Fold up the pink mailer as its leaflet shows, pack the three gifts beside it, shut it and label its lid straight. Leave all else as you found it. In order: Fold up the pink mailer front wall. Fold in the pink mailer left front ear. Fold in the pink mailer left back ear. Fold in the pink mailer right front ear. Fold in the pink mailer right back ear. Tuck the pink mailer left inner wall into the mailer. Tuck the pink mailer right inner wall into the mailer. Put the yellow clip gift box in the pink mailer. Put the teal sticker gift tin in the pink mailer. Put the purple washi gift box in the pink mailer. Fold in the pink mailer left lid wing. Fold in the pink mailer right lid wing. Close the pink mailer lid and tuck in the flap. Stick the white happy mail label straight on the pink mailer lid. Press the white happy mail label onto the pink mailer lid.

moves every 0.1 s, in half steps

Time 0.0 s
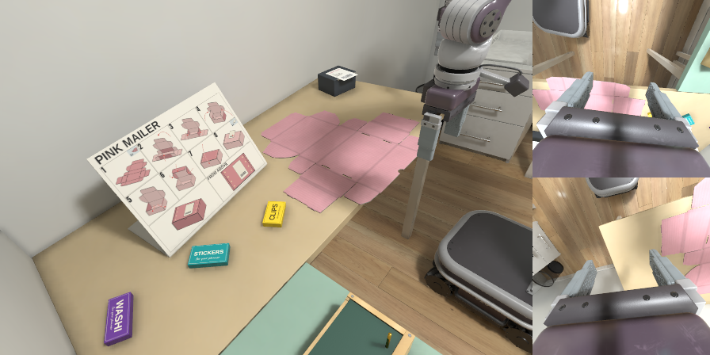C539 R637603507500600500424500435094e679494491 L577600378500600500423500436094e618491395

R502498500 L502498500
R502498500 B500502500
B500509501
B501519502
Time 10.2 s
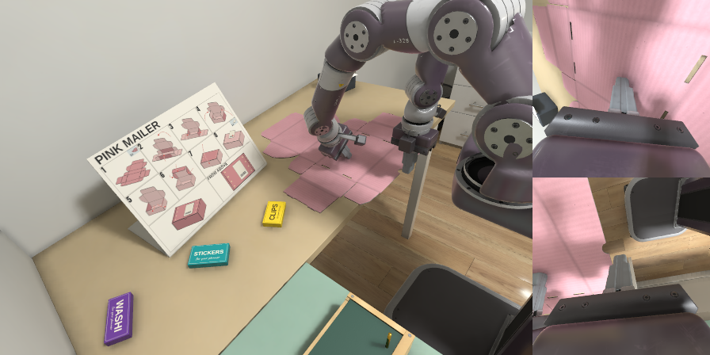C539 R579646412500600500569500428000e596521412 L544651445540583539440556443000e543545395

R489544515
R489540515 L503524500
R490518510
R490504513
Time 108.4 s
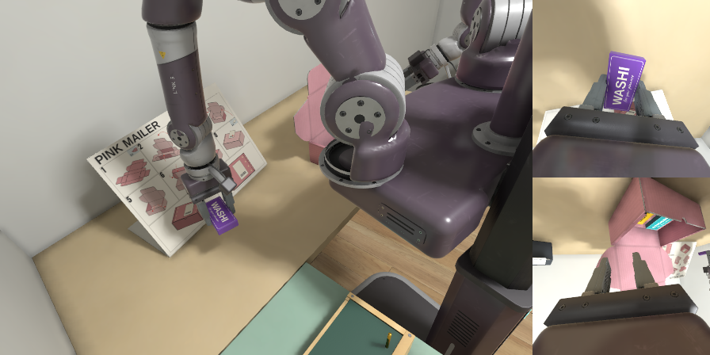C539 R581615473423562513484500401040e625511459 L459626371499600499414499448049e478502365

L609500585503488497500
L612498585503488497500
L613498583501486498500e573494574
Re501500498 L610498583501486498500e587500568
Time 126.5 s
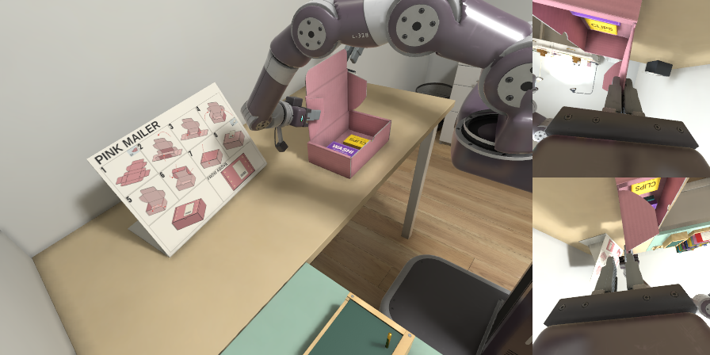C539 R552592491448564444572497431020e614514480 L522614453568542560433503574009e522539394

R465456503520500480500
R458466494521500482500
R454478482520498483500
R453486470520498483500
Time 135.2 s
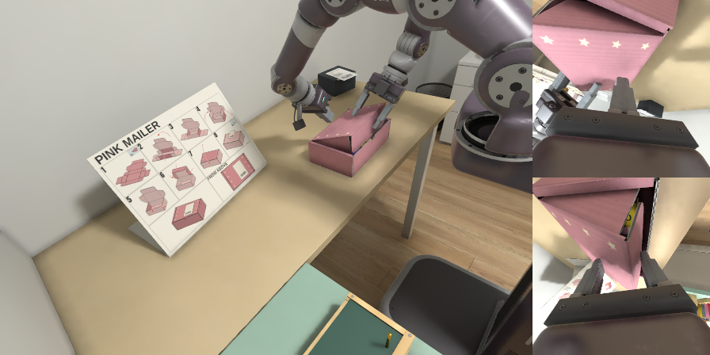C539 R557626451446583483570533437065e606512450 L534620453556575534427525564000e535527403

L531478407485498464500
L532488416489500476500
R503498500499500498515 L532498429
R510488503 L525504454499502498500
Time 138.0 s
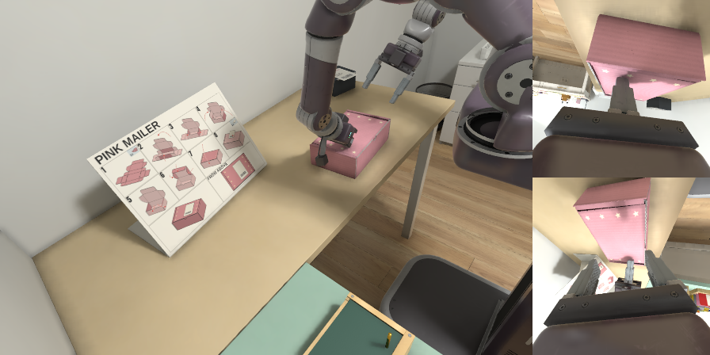C539 R568610458447583483570532437080e618497451 L543631434545574550426500567000e533523393

L494508505 B495500500
L489508508 B492499500
L486508511 B490499500
L482508513 B488499500
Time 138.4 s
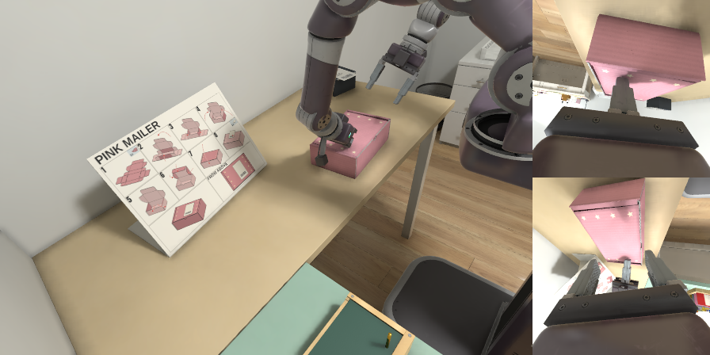C539 R571610456447583483570532437080e620497450 L543631434545574550426500567000e535524391

L480508517 B487499500
L479508518 B486499500
L477508519 B485499500
L477508519 B484499500
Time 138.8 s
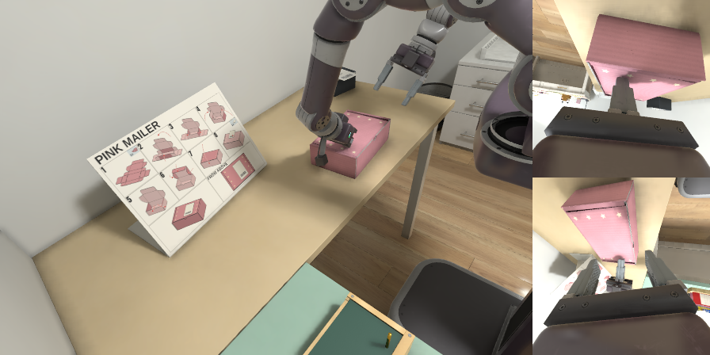C539 R575610452447583483570532437080e625497446 L543631434545574550426500567000e538526389

L477508519 B484498500
L476508518 B484498500
L480508517 B485499500
L482508516 B487499500
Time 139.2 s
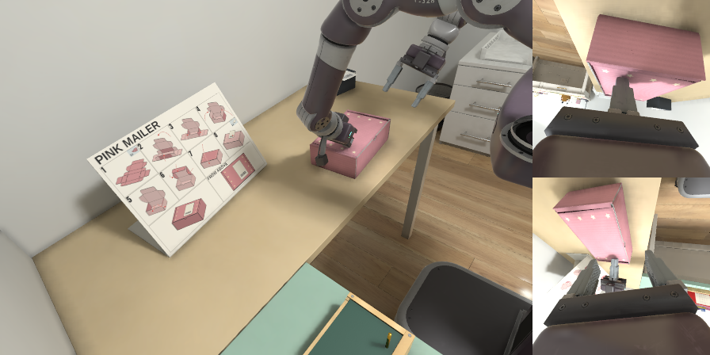C539 R580610448447583483570532437080e630497442 L543631434545574550426500567000e542528386

L485508514 B489499500
L488510511 B491499501
L492510509 B493500501
L495510504 B495500500
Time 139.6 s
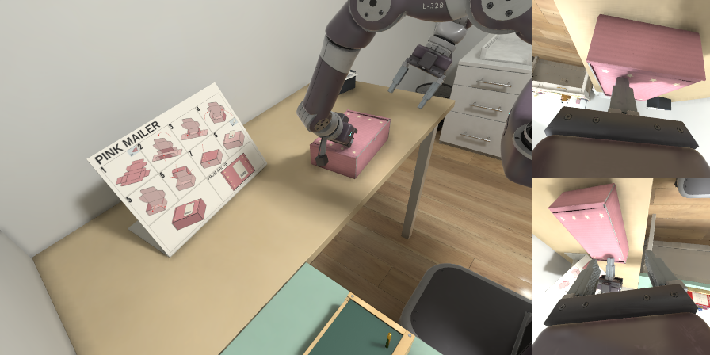C539 R583610445447583483570533437080e633497439 L543631434545574550426499567000e544530384

hold
hold
hold
R494506549514508505500 L500500500500500500500
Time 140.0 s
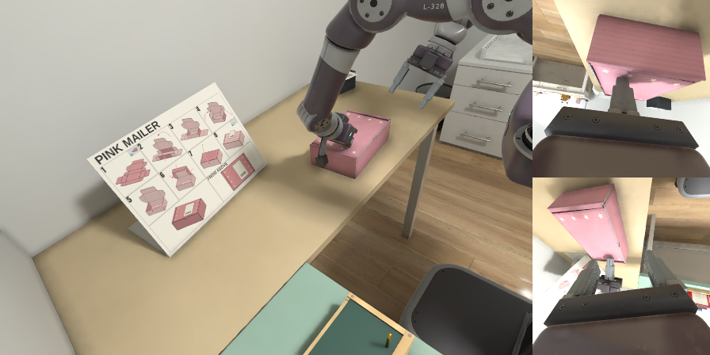C539 R583610446446583484570533437080e633497439 L543631434545574550426499567000e544530384

R490512597528518511500
R488512621535522514500
R489512623537524513500
R490512624537524513500
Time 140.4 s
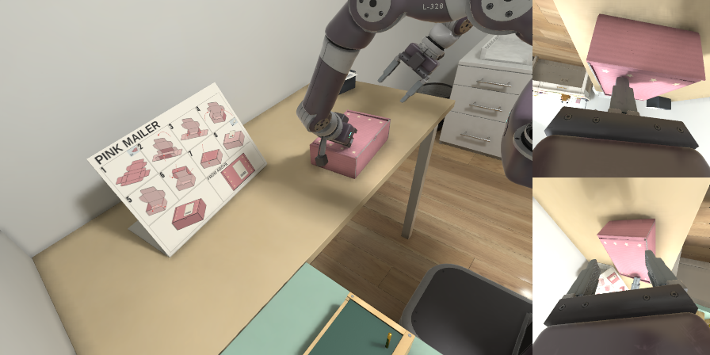C539 R580613470439578512557554438080e636504442 L543631434545574551426499567000e544530384

R490512624538524514460
R489512623538524514460
R489512623538524514467
R490512624538526514500
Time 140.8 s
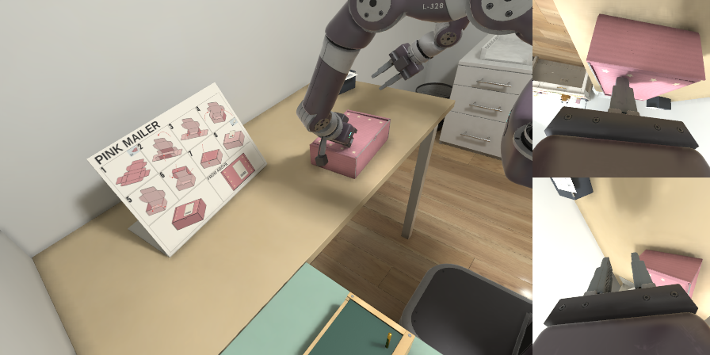C539 R577616496435565540541574446036e637517445 L543631434545574551426499567000e544529384

R490512624538526514500
R489516623537524513500
R489522620537524513500
R490534617538524514500
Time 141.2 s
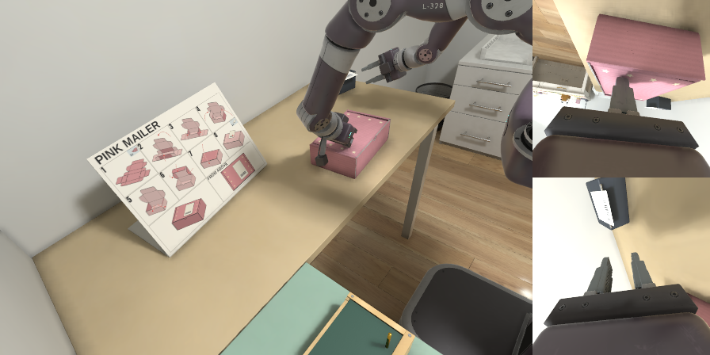C539 R574621521439546564526588461036e634534452 L543631434545574551426499567000e544529384

R492544613538526514500
R491552612538526514500
R492550600535524514500
R498532561523516511500
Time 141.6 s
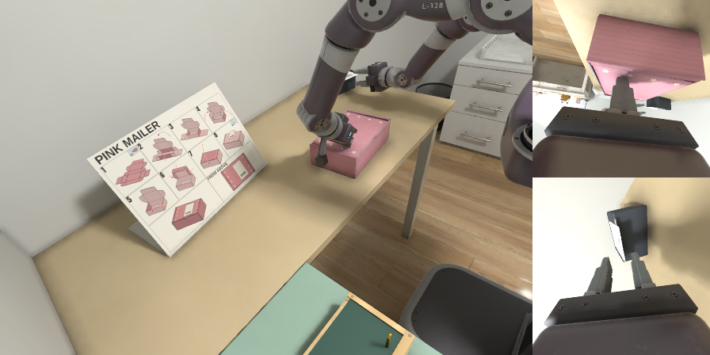C539 R572632543447523582512597480036e629562460 L543631434545574550426499567000e544529384

R503510520
R503496500503502500500
hold
L502500499
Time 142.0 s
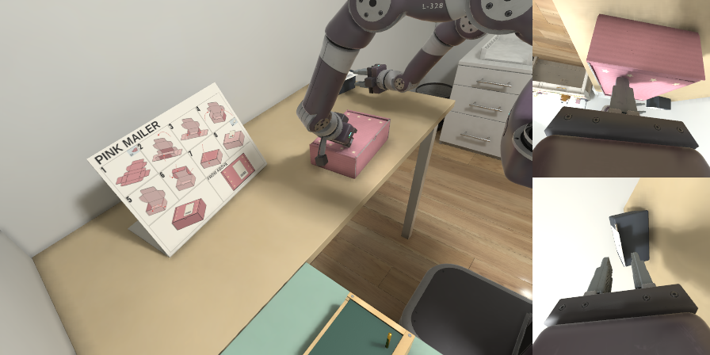C539 R572632544448521583511598482036e629567461 L542631434545574551426499567000e544529384

R500500503500500500494
R494502515
R487504530
R485506536
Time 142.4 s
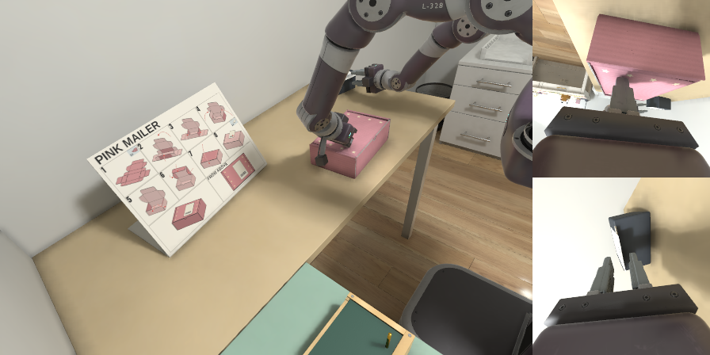C539 R570633549448521583511598482030e628569462 L543631434545574551426499567000e544529384

R483506538500500500490
R482504533
R483502528
R491500514
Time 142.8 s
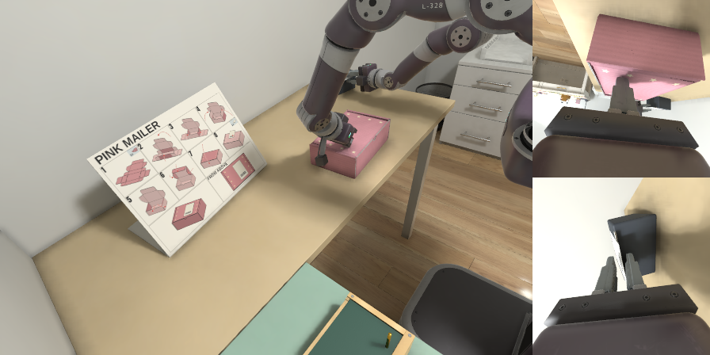C539 R566634556448521583511598482020e627576465 L543631434545574551426499567000e544529384

hold
hold
R500498497500500500480
hold
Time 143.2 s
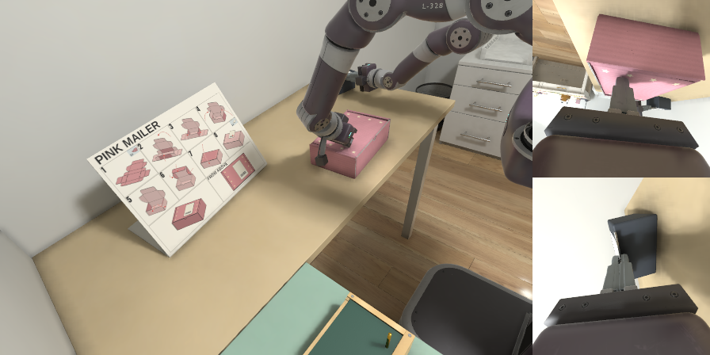C539 R566633556448520583510598483000e627577465 L543631434545574551426499567000e544529384

hold
hold
hold
hold
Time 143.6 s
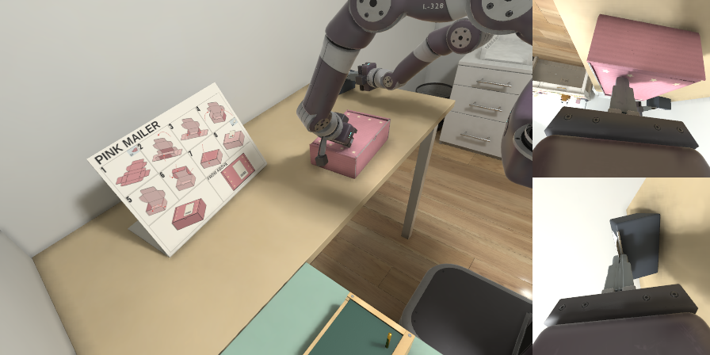C539 R566633556448520583511598483000e627577465 L543631434545574551426499567000e544529384

R502490496
R504472492
R510444483
R515428469
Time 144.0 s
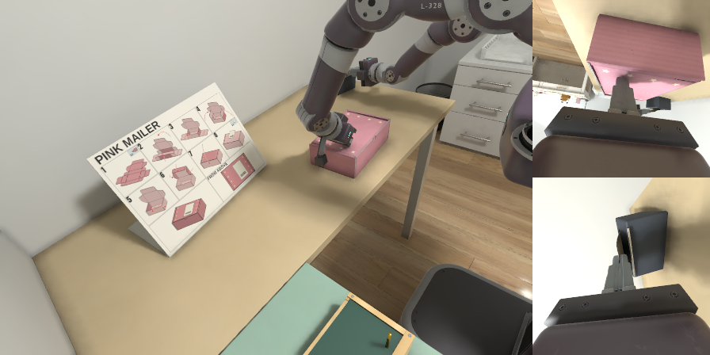C539 R567627554448521583511598482000e627569465 L542631434545574551426499567000e544529384

R512418456500496500500
R508428437500492500500
R499454411500490500500
R490482396500488500500
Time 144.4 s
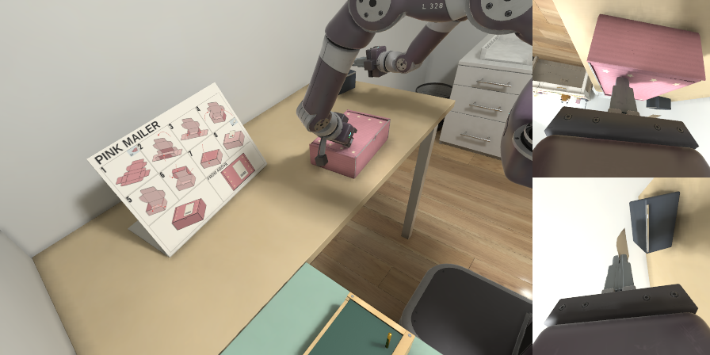C539 R569615542445521581512598482000e629551459 L543631434545574551426499567000e544529384

R485498386500488500500
R484502385500490500500
R484502385500490500500
R484504385500488500500
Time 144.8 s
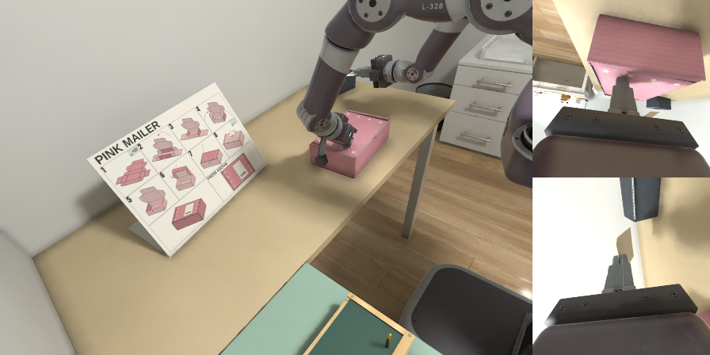C539 R566616515438522576514598483000e628544448 L543631434545574551426499567000e544529384

R484504385501488502500e482482456 Le500502500
R485504386501490502500
R484502385500490500500
R486504384500488500500
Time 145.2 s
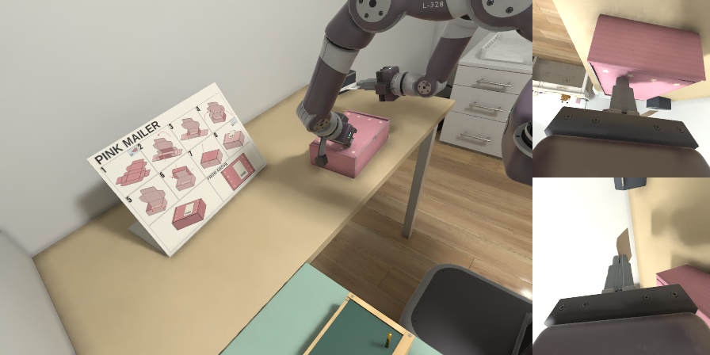C539 R563616495434522572515598484000e624540438 L543631434545574551426499567000e544530384

R484502385500488500500
R484504385500488500500
R484504385500488500500
R486504384498490501500
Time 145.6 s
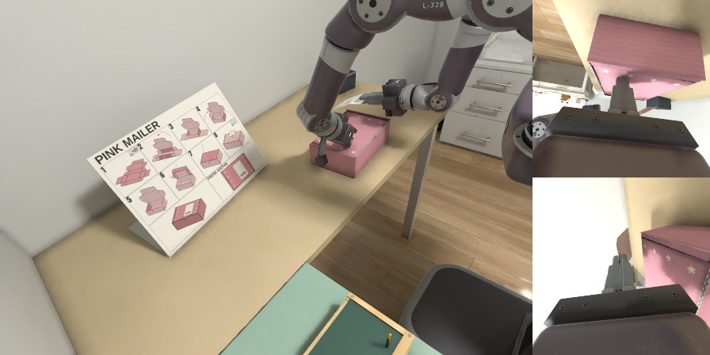C539 R560618468428523566517597485000e621539426 L543631434545574551426499567000e544530384

R486504384498490501500
R486502391500490500500
R492500432500492500500
R497500472
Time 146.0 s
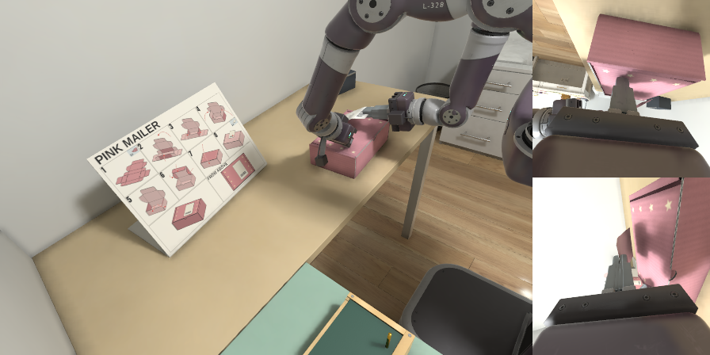C539 R558618451425523562518597486000e619538413 L542631434545574551426499567000e544530384

hold
hold
R501518502499500498500
R501540502496500495500e475524506
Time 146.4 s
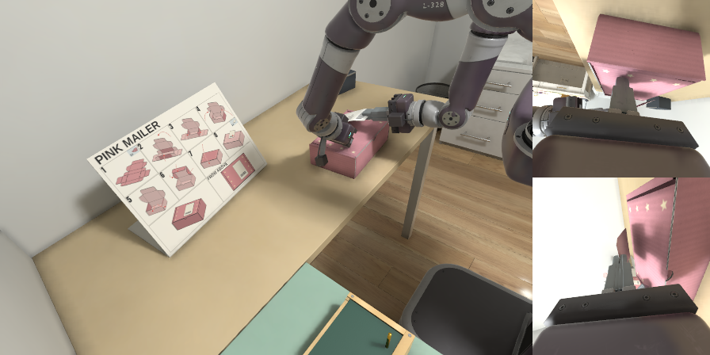C539 R558621451425524561519597485000e619540413 L542631434545574551426499567000e544530384

R504546499e465530503
R508538497e470528500
R508526494501500502500
R506518495504500505500
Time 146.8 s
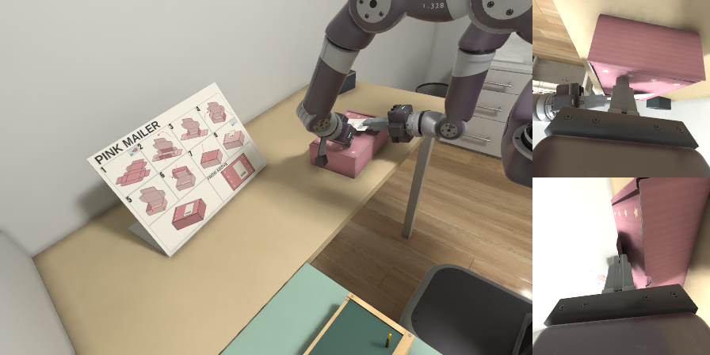C539 R558628450425524561519597485000e613546414 L542631434545574551426499567000e544530384

R506514495504500505500
R506512495504500505500
R505506496
R504502499501500502500
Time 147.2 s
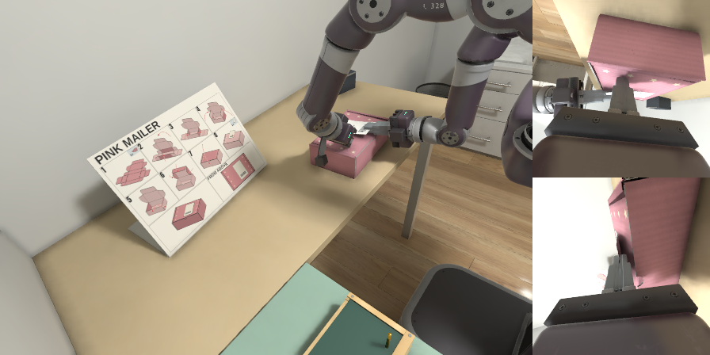C539 R559630450424521562516598487000e613550413 L542631434545574551426499567000e544530384

hold
hold
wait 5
R503496500500500500510
R503494500500500500512
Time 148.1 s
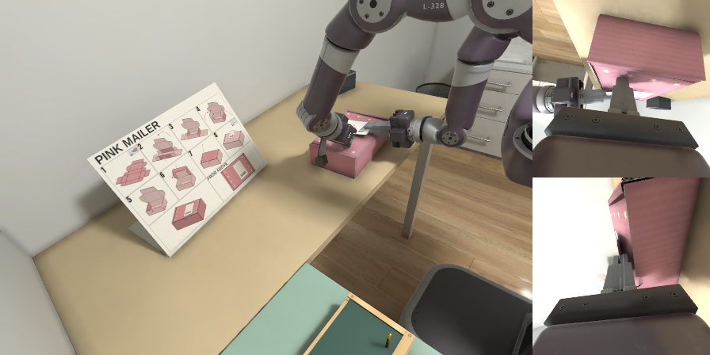C539 R559630450424521562516598487010e613550413 L542631434545574551426499567000e544530384

R502494499
R505494496
R518494487
R532496476
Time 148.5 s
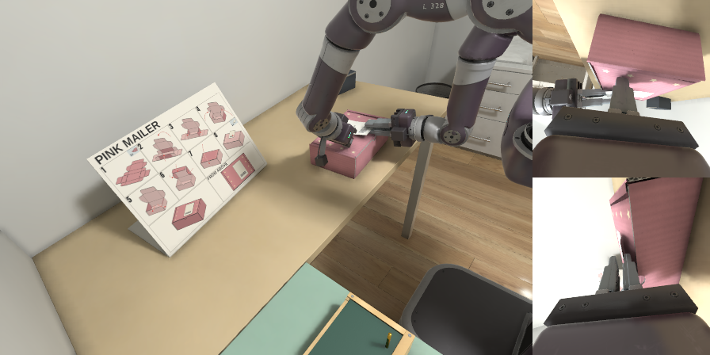C539 R561630449424521562517598487012e613549412 L542631434545574551426499567000e544530384

R531490475498500497500e497480482 Le502502499
R521486485490500490488
R498484501479500475500
R480490517470500463500
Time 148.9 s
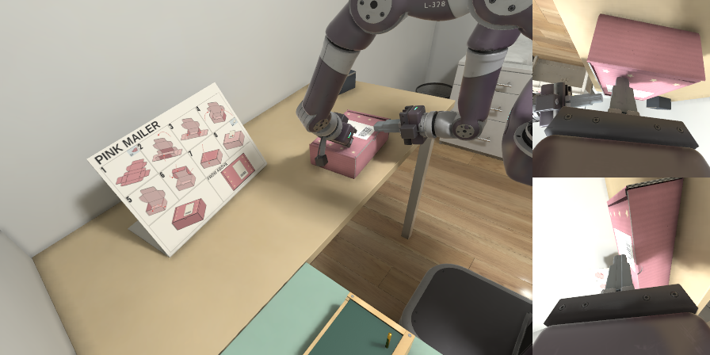C539 R564627446427532560525595480000e613541411 L542631434545574551426499567000e545530384

R461496534466500458500
R447504546469500461500
R439504552479500475500 L502504499
R436504552 L502506499
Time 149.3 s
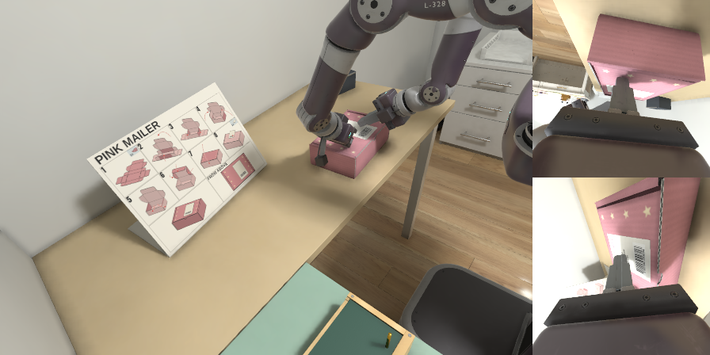C539 R554628454438560551547580462000e612528420 L542631434545574551426499567000e545530384

R441506548498500497500 L502508499
R449510543
R462516533 L503510500
R474520522
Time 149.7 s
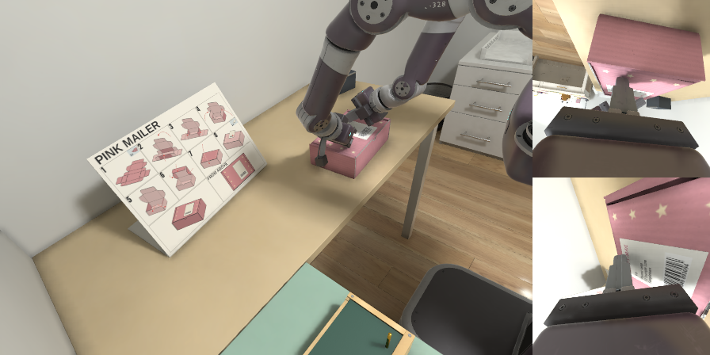C539 R543630463439562550548578461000e607532426 L542631434545573551426499567000e544530384

R487514510
hold
R500502500
hold
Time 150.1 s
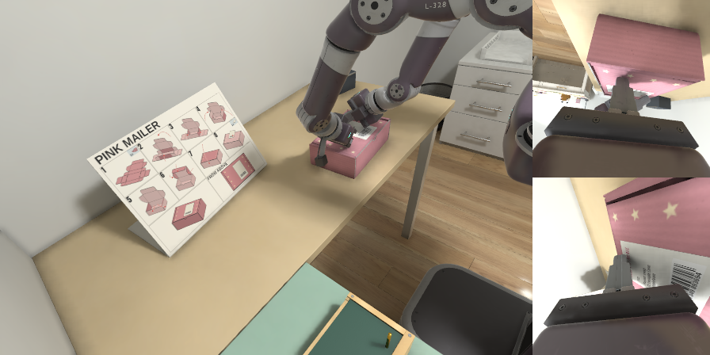C539 R541632465439562550548579461000e607535427 L542631434545573551426499567000e544530384

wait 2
R502502499
R512502489
R525502479
R534504472
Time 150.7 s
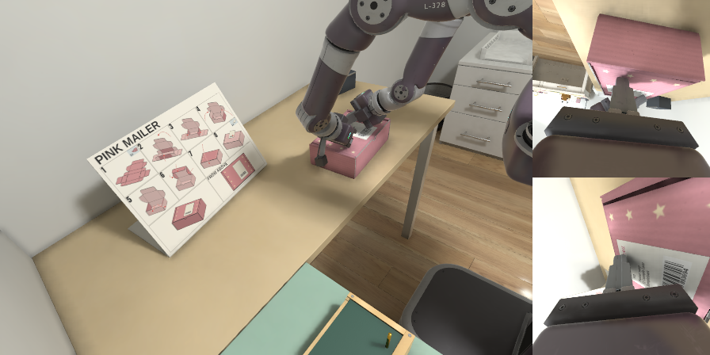C539 R544632462439561550548579462000e607534426 L542631434545573551426499567000e544530384

R536504471
R534502472
R534502472
R534502472
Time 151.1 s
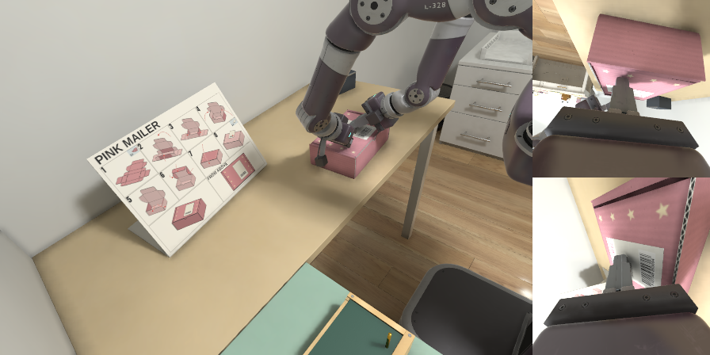C539 R550632457439561550548579462000e609532423 L542631434545573551426499567000e544530384

R533502473
R534502475
R534502475
R531502475
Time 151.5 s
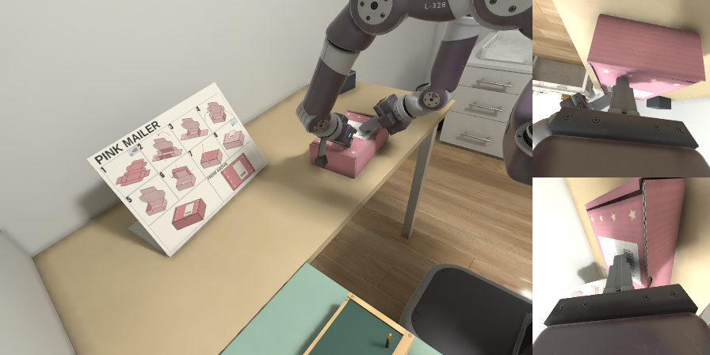C539 R557632452439561550548579462000e611530420 L542631434545573551426499567000e544530384

R528502477
R519500486
hold
R502500499
R500500500
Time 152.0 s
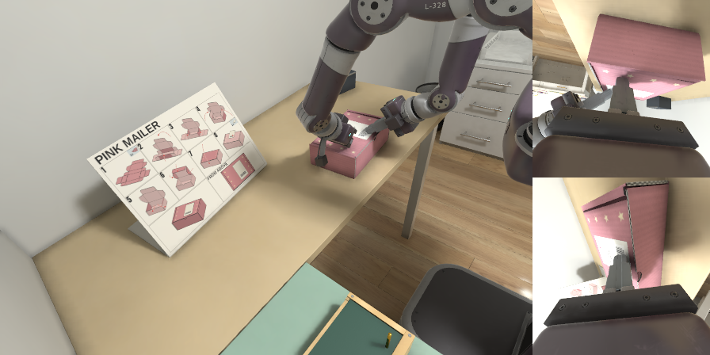C539 R561632449439561550548579461000e612530417 L542631434545573551426499567000e544530384

R500496500 L502506499
R503480498 L499488498
R510460500500500500538 L496464491498500501538
R536444518 L483440470
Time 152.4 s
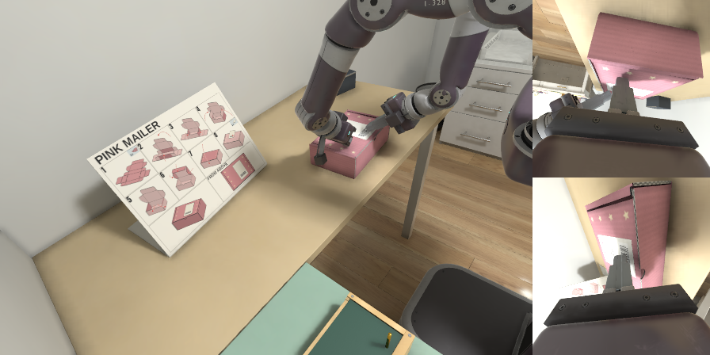C539 R561629449439562550548579461006e613526417 L542628433545574550426499567003e545527383

R561436542501500502540 L473436447500500500540
R572444561501500502520 L470446440500500500523
R572458571500500500529 L472460441500500500533
R572470576 L470470445
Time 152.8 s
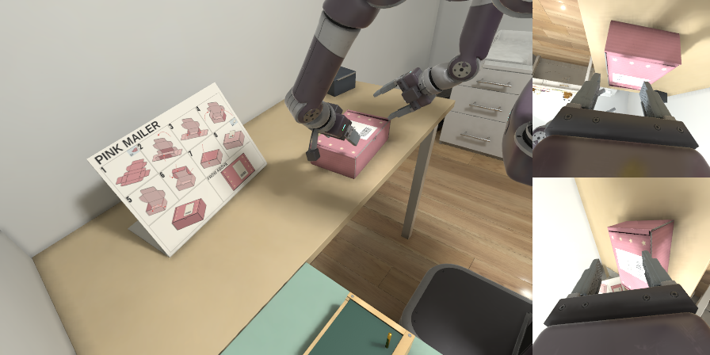C539 R574618460439561550548579461075e624515426 L536617422544574551425499566076e543518374

R571478579500500500519 L470476445500502500519
R572480581 L471478444
R568480574 L476480448
R545486547 L487486465
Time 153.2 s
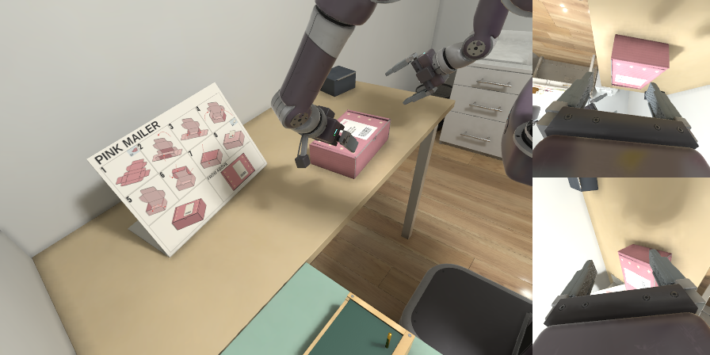C539 R588613476438562549548579461094e636510437 L530613411545574551426499567094e541515366

R520496517502502499500
hold
hold
hold
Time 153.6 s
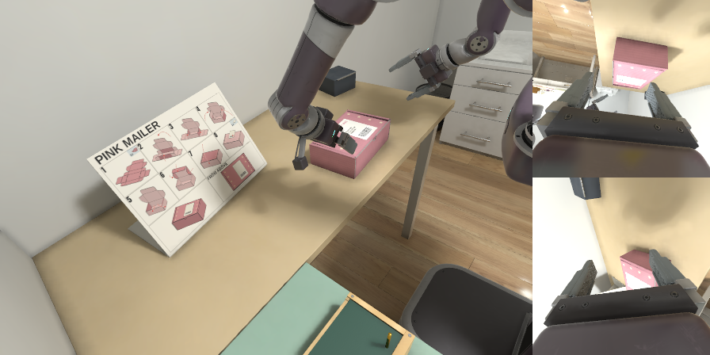C539 R590613478439562550548579462094e637510438 L529612409545574551426499567094e541515365

hold
hold
hold
hold
